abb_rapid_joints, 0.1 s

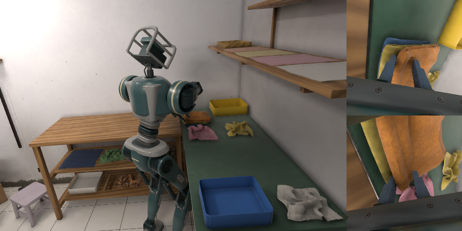R joints 85 -22 -117 68 -111 95 -130, 439 84 71, 44 -46 -77, 54 -55 64, 34. L joints 76 54 -100 100 73 -31 -84, 532 171 73, 44 -46 -77, 54 -55 64, 34. Torso joints 393. Base. Camera -815 -923 723, 69 63 -36, 65 -75 -7
T_ROB_R: MoveAbsJ [85.3,-22.4,-116.8,67.9,-110.6,95.3,-129.8], vmax, fine, tool0;
T_ROB_R: g_MoveTo 33.7;
T_ROB_L: MoveAbsJ [75.7,54.0,-99.7,100.3,73.5,-31.0,-83.8], vmax, fine, tool0;
T_ROB_L: g_MoveTo 34.1;
Set_torso [392.8];
Set_base [0.0,0.0,0.0];

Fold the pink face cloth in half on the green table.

T_ROB_R: MoveAbsJ [85.2,-22.6,-115.7,67.9,-109.8,95.1,-130.0], vmax, fine, tool0;
T_ROB_L: MoveAbsJ [76.4,55.0,-100.1,101.6,73.7,-33.2,-83.8], vmax, fine, tool0;
